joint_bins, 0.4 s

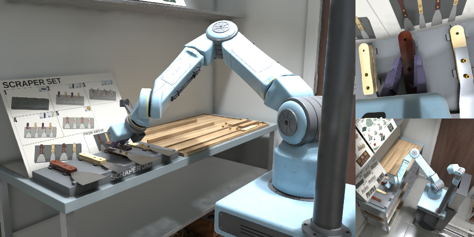R joints 26 59 65 123 75 -73 134, 592 139 65, 70 0 -71, 0 -100 0, 23. Torso joints 523. Base. Camera -248 843 363, 64 -74 -20, -76 -65 0

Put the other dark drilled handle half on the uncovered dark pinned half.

126 129 127 127 127 127 129 0 128 128 128 128
